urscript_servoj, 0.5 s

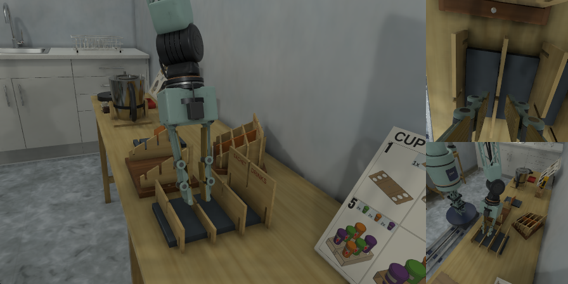R joints 16 60 104 114 -21 -44, 756 -329 71, 0 -34 -94, 100 1 0, 30. Torso joints 271. Base. Camera 533 -879 440, 39 84 -38, 91 -41 4
servoj([0.2852, 1.0547, 1.8203, 1.9978, -0.3701, -0.7649])
rq_move(212)
set_torso([0.271])
set_base([0.000, 0.000, 0.0000])

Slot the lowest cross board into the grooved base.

servoj([0.2850, 1.0898, 1.8064, 1.9483, -0.3627, -0.7111])
set_base([0.000, 0.000, 0.0002])
